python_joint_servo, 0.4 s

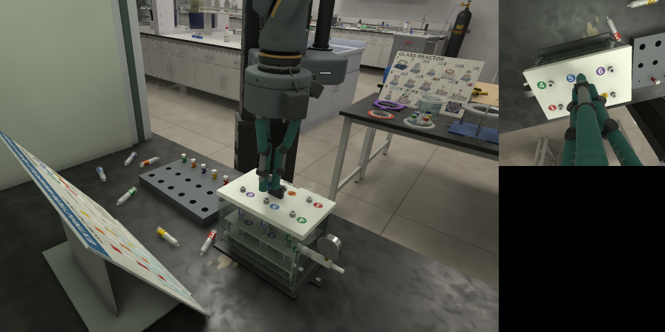R joints 24 -9 44 88 -15 57 -10, 610 -173 198, -1 0 -100, -33 -94 1, 11. Torso joints 866. Camera 1062 -300 485, -86 17 -48, 17 98 5
arm.servo_j([0.416, -0.156, 0.775, 1.529, -0.270, 0.987, -0.182])
arm.gripper.move(0.011)
torso.move(0.866)

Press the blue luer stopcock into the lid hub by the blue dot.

arm.servo_j([0.417, -0.157, 0.786, 1.546, -0.257, 0.944, -0.172])
arm.gripper.move(0.000)
